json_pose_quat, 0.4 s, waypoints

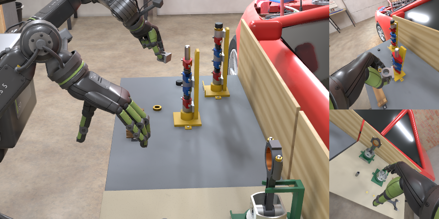R 398 -447 379, 0 0 -100, 100 0 0, 96, tips 15 -12 123, 21 106 124, 4 106 125, -13 107 122, -28 104 102. L 501 244 285, 40 -11 -91, -19 -98 4, 15, tips 15 -25 124, 15 -67 125, 6 -45 63, -10 -42 56, -22 -42 51. Base. Camera 486 -1194 816, 1 89 -46, 100 -2 -2
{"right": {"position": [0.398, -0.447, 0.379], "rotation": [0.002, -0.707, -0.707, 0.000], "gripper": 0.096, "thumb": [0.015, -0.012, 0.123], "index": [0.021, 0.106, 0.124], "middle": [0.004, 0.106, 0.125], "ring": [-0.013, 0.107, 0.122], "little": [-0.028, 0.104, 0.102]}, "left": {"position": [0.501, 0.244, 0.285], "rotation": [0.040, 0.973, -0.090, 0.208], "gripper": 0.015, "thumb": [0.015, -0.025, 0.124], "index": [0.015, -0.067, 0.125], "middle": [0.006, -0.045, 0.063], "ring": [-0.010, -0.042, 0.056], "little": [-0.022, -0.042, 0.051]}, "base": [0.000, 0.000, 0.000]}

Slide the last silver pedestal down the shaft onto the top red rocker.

{"left": {"position": [0.545, 0.286, 0.325], "rotation": [-0.037, 0.956, 0.146, 0.252], "gripper": 0.000, "thumb": [0.016, -0.043, 0.120], "index": [0.017, -0.049, 0.120]}}
